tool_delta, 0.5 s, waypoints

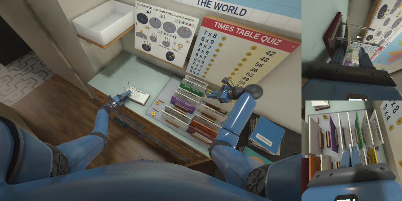R 368 643 435, -48 76 44, 54 -14 83, 8. L -156 766 527, 77 -1 64, -1 -100 0, 46. Base. Camera 821, 0 85 52, 100 0 0

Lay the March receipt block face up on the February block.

R596460500511511514492 L427508496496498503486 B500500500
